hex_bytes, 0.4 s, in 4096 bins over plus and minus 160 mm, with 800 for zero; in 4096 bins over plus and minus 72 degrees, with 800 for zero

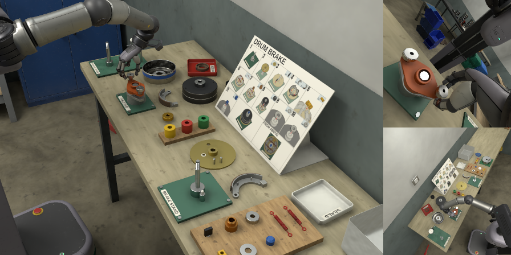R -231 802 1448, 0 100 0, -89 0 -46, 35, tips 13 16 104, 20 63 106, 5 63 106, -8 33 55. Base. Camera 898, 0 59 81, 100 0 0

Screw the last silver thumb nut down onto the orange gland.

8048077FC7FE7FE820B188018448007FA7B380080D7A97F4800800800800800800
